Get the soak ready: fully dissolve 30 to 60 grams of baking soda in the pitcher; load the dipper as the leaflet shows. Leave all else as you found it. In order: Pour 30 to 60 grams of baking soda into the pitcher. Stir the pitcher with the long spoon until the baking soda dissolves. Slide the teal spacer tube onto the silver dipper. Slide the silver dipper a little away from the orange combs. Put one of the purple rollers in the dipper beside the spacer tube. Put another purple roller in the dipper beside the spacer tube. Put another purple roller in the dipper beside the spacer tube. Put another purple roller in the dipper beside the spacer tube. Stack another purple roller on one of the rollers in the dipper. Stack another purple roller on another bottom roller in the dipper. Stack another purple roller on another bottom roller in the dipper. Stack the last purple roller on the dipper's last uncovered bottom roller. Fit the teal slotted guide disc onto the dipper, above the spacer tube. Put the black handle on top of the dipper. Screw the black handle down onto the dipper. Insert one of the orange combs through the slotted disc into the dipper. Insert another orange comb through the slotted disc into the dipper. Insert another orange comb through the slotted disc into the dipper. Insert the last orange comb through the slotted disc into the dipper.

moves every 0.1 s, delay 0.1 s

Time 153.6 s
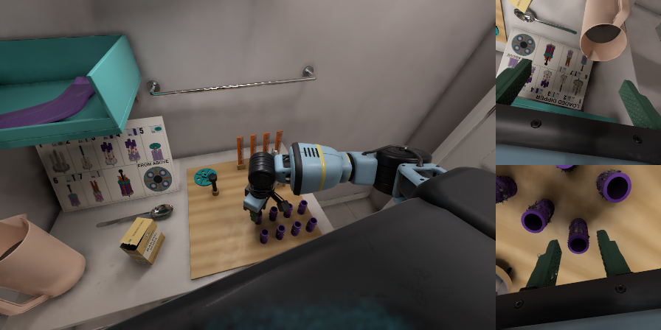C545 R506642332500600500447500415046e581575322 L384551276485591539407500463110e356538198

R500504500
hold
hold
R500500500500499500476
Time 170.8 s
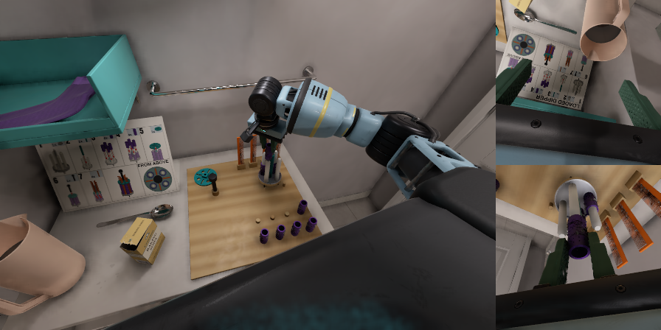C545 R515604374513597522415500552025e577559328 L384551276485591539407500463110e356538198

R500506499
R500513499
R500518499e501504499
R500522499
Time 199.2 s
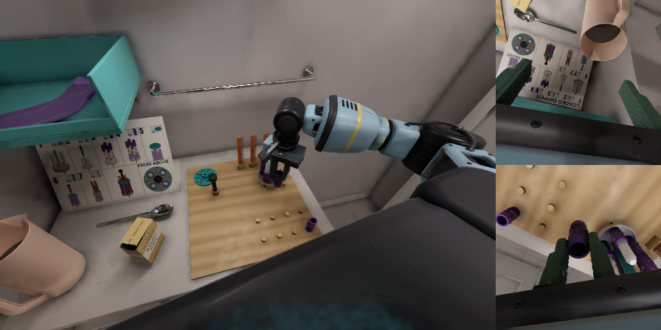C545 R521612352500600500415500552025e594560322 L384551276484590540407500463110e356538198

R482478538
R488484535
R495492531
R500499523
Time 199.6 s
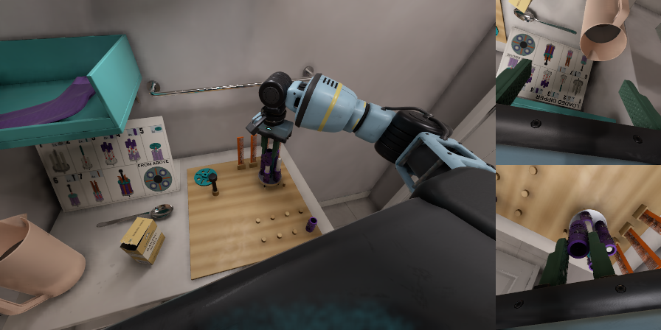C545 R514603370500600500415500552025e579556328 L384551276484591539407500463110e356538198

R504503514
R503502506
hold
hold
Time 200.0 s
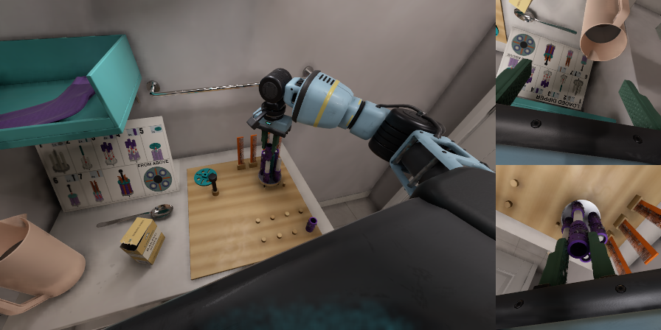C545 R515604374500600500415500552025e577556329 L384551276484591540407500463110e356538198

R500507500
R501515501
R501522500
R500525500e501507498
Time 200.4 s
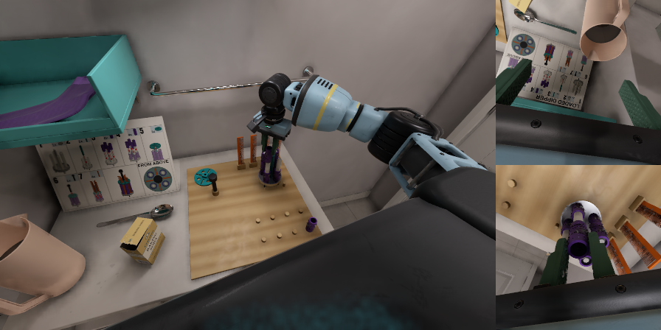C545 R515610374500600500415500552025e577559328 L384551276485591539407500463110e356538198

R500525500
R500523500
R500518500
R500510500500500500512
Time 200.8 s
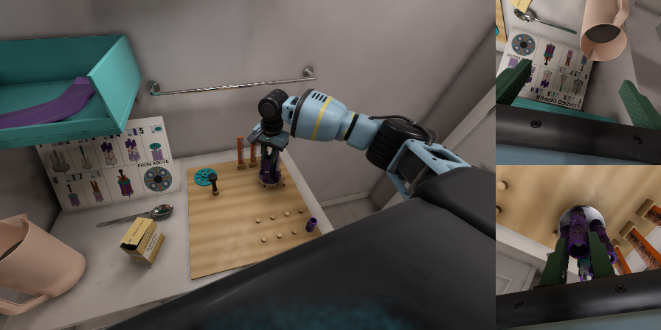C545 R515620374500600500415500552025e577562327 L384551276485591539407500463110e356538198

hold
R500501500
hold
hold
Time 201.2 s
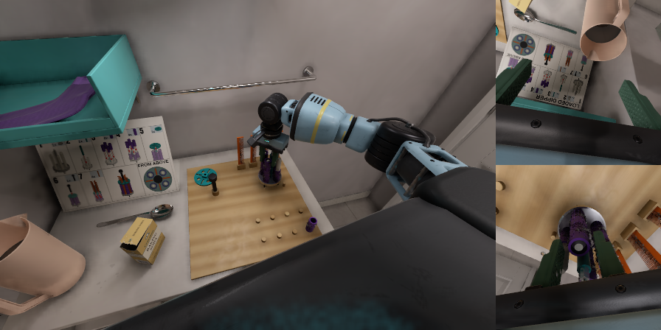C545 R515621374500600500415500552037e577562327 L384551277484591540407500463110e356538198

hold
R501480499500499500500
R503463496500496500509
R509468488500488500500
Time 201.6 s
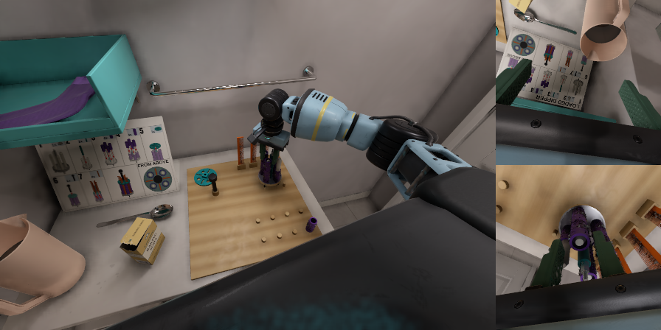C545 R515615373500600500414500551038e577561327 L384551276485591539407500463110e356538197

R516487478500480500500
R522504470500472500500
R526515463499466500500e538500484
R528520460499464500500
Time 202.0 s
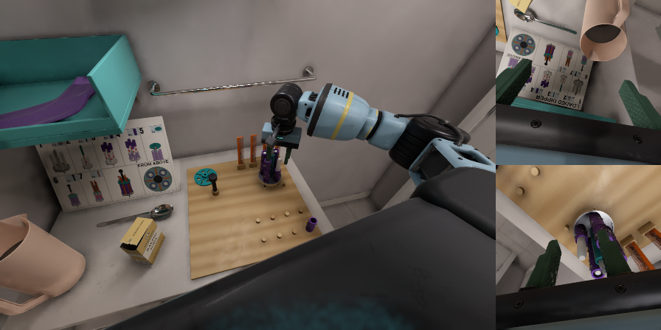C545 R525612360500600501401500512046e592558323 L384551276485591539407500463110e356538198

R528520461500464500500
R528520461500463500500
R528521460500463499500
R528521461500463499500
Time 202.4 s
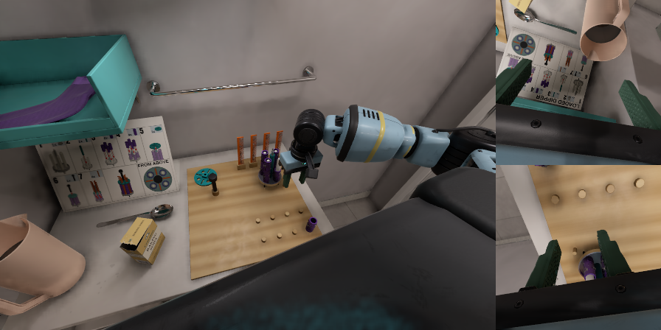C545 R537621343500600501410500457046e608558312 L384551276485591540407500463110e356538198

R527520462499464500500
R525521466499468500500
R520521471500473499500
R513518481500482499500
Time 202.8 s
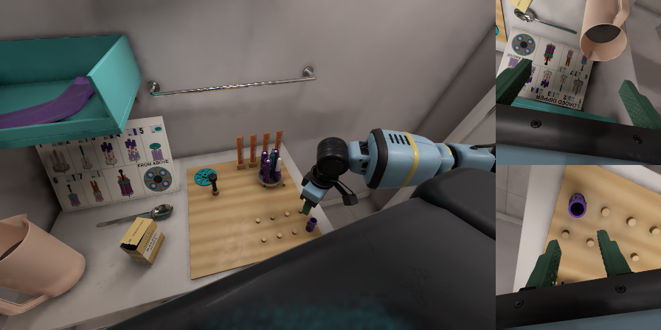C545 R547629329499600500437500422046e617557304 L384551276485591540407500463110e356538198

R507513491499491500500
R503507497
R501502499500500500500
R500500500
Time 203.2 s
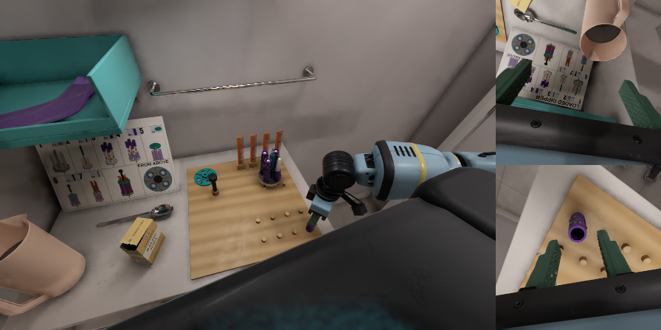C545 R550634325499600500448499415046e620557301 L384551276485591539407500463110e356538198

hold
hold
hold
R500508501
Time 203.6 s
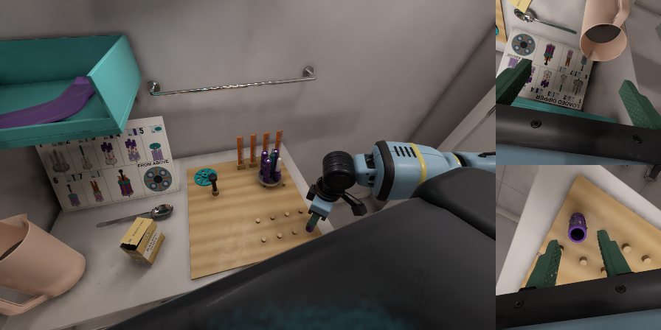C545 R550634325500600500447500415046e620557301 L384551276484591539407500463110e356538198

R501515501
R501518500500499499500
R501516500
R500512500
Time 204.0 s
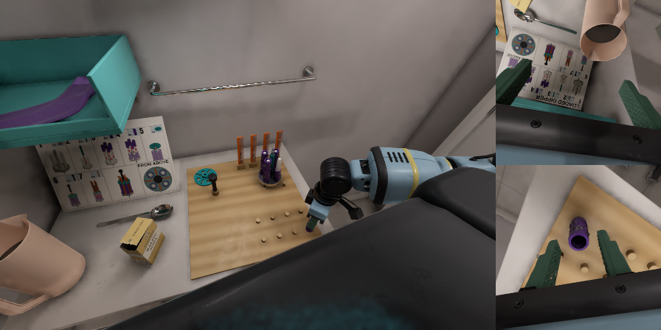C545 R550641325500600500448500415046e619560302 L384551276485591539407500463110e356538198

R500508500
hold
hold
R500500500500500500475
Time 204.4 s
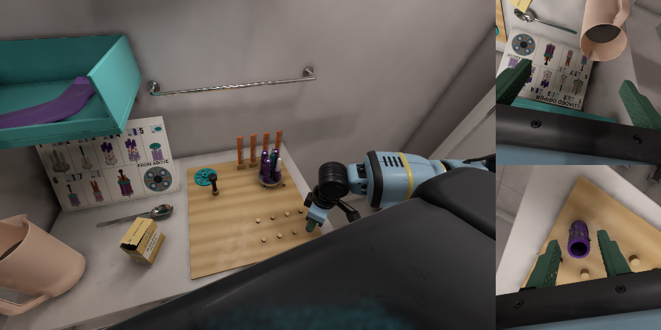C545 R550643325500600500448500415046e618561302 L384551276484591540407500463110e356538198

hold
hold
hold
R500496500
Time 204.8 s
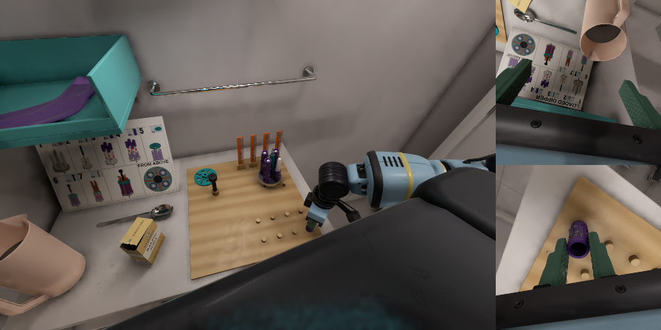C545 R550643325500600500448500415026e618561302 L384551276484591539407500463110e356538198

R499480503500500500495e502489501
R497463507
R493460516
R489467524
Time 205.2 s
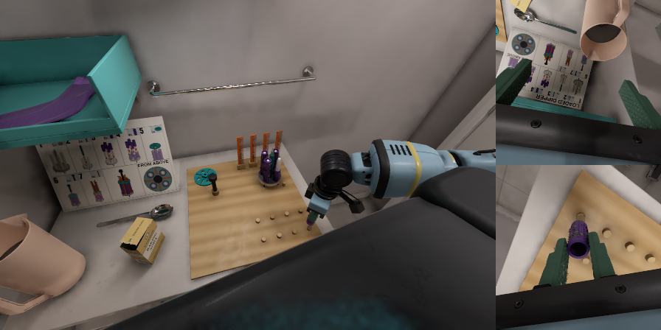C545 R548630329500600500448500415026e618556303 L384551277484591540407500463110e356538198

R486471534
R484474539
R483475541
R484475541
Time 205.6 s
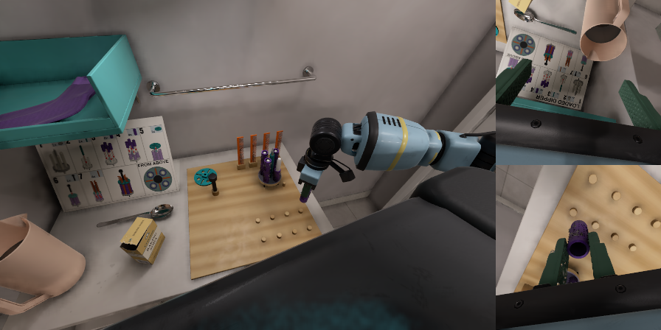C545 R542618345500600500448500415025e610556311 L384551277484591539407500463110e356538198

R484475540
R483476540e474493520
R483477540
R483478539
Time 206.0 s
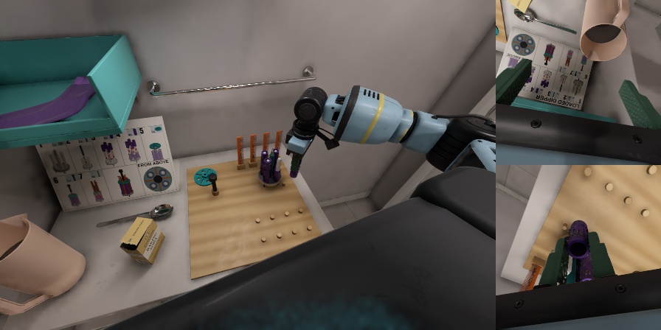C545 R534608363501600499448500415025e598554320 L384551277484591539407500463110e356538198

R482484534
R482492527
R485499518
R490502510
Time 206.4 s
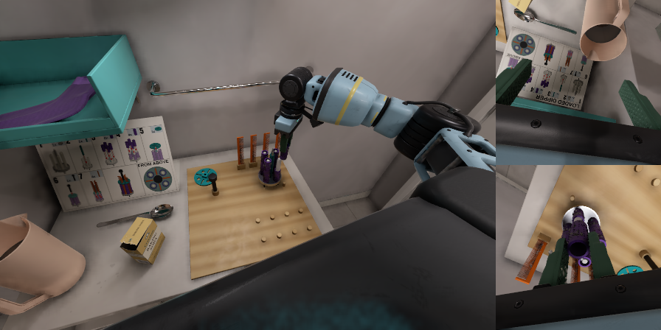C545 R527604375501600500448500415025e586553326 L384551277484591539407500463110e356538198

R495502504
hold
hold
R501507500
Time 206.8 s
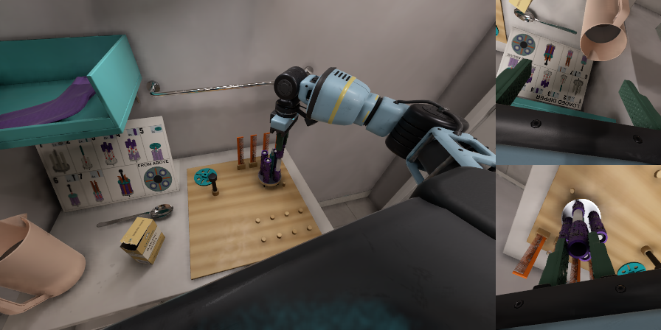C545 R525604376501600500448500415025e584553327 L384551277484591540407500463110e356538198

R501515501
R501522501
R501525500
R500527500
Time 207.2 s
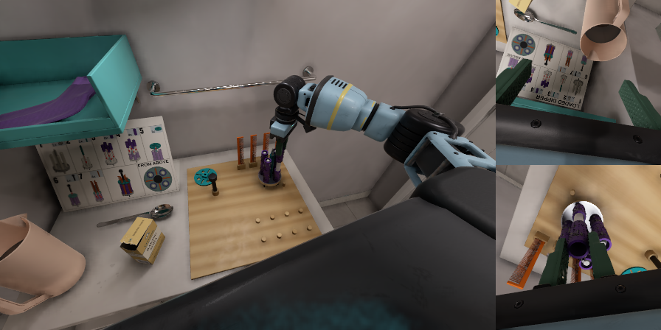C545 R526613377501600500448500415025e584557326 L384551277485591539407500463110e356538198

R500526500
R500519500e500504500
R500510500500500501511
R500503500
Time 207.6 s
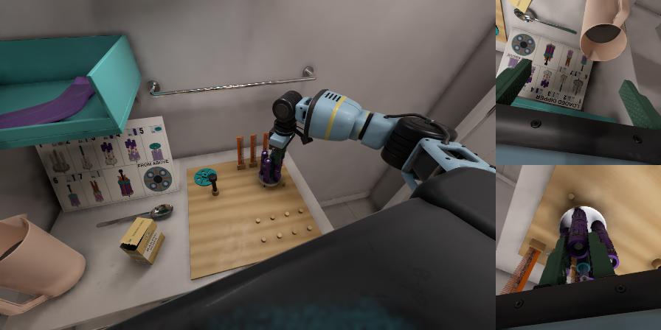C545 R526621376500600500448500415026e584559326 L384551276485591539407500463110e356538198

hold
hold
hold
hold
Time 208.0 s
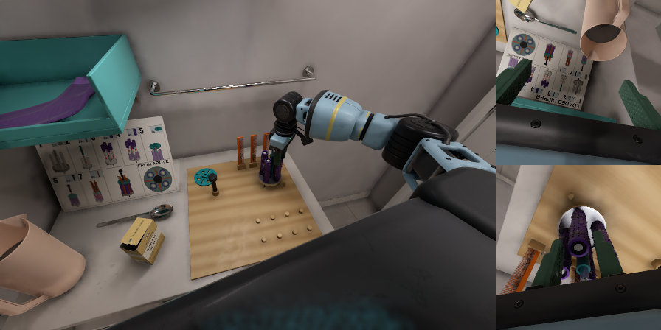C545 R526621376500600500448500415036e584559326 L384551276484591540407500463110e356538198

R497480501501502500500
R492462502503504499507
R482461505505508499500
R472474507507512499500
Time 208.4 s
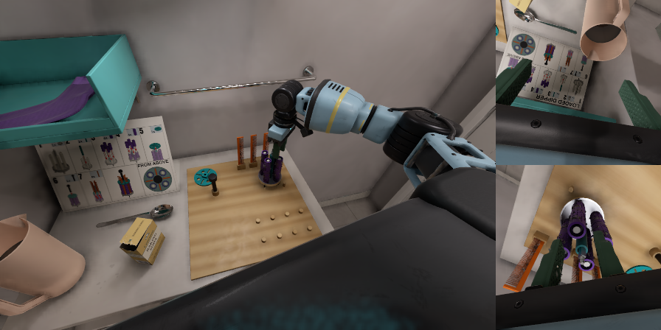C545 R522609377501600504442504418043e582555327 L384551276484591540407500463110e356538198

R462488509508517500500
R456499510507520501500
R454509507504521503500
R454515504502522504500
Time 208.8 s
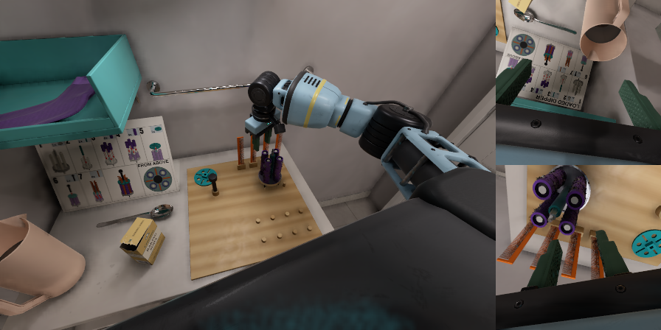C545 R506607381502599513424510435043e572555330 L384551276484591539407500463110e356538198

R456520502500523505500e457508501
R456521502500524505500e458507498
R458521502502523505500
R462522501503520505500
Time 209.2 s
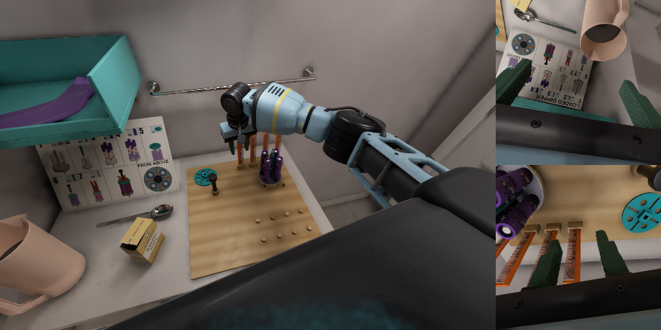C545 R485617382500599513405504470043e548559330 L384551276484591539407500463110e356538198

R471515502503515504500
R481509501503510503500
R491504500
hold
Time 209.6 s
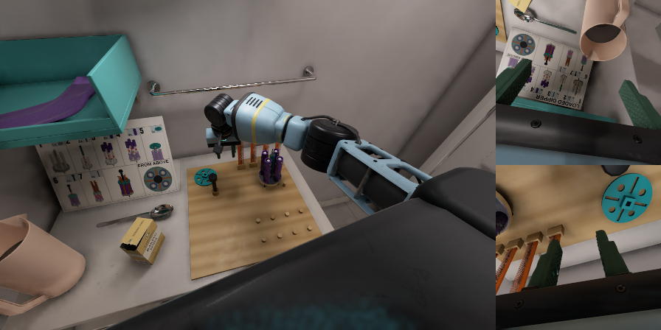C545 R475621382498598517401501486043e539562328 L384551276484591540407500463110e356538198

hold
R500502500 L500501500
R500512499499500500500e500516501 L499509502499500500500e498510506
R500525497498500499500e502538504 L499519503498500499500e495523512
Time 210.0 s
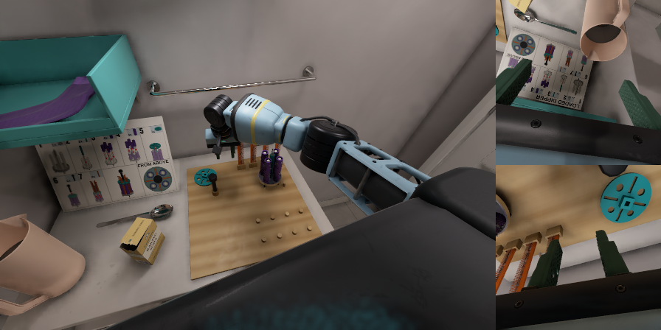C545 R475622382498599517401500486043e539564328 L384552276484591539407500463110e356539198

R501533497498500499500e504552507 L499527503498500499500e494533514
R500527501e504552506 L500526501e494533510
R500517502e502544505 L501520498e495529507
R500516500e501540504 L501517497e496528508
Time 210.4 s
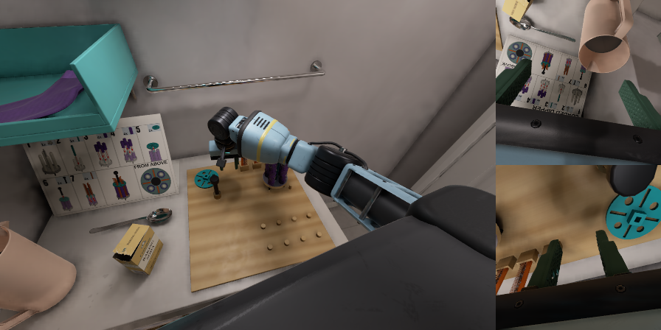C545 R480626371499599515401501486043e544572319 L388554267485592537407500463110e358542192

R499512502502500500500e499538503 L500515498501500501500e496528510
R499506503e497537502 L500511499501500501500e496529515
R499498502501500501500e494527499 L501503499502500501500e497521515
R499495501e495511498 L501498499e499509509
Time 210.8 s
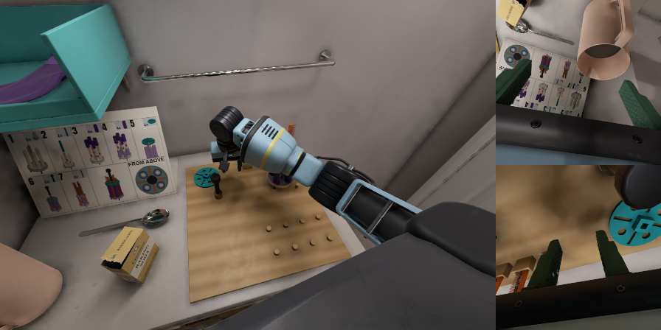C545 R483620364498599516401501486043e547579314 L391549259485591539407500463110e359543189

R499497501501500500500
hold
hold
R484503501502508500500
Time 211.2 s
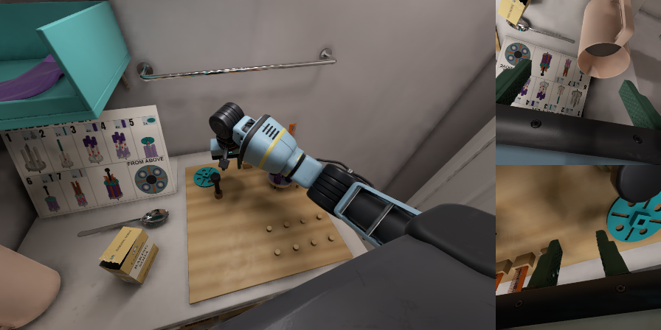C545 R482618365498598518401500486043e546581313 L391548259484590540407500463110e359545191

R467503503503517500500
R458502503504521499500
R460502504504520499500
R466505503504517500500
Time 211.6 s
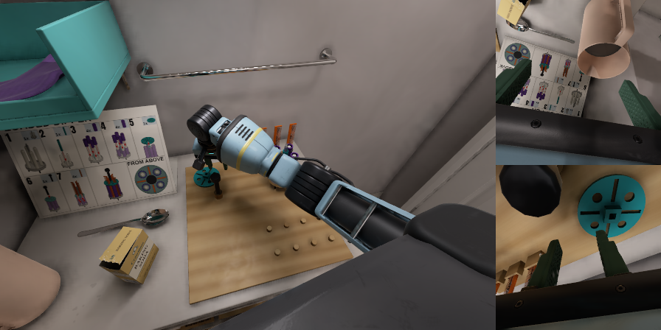C545 R467619366504597522401501514043e527575310 L391548259484590540407500463110e359545191

R474508502503514500500
R484510501502509500500
R492508501502504500500
R498506501
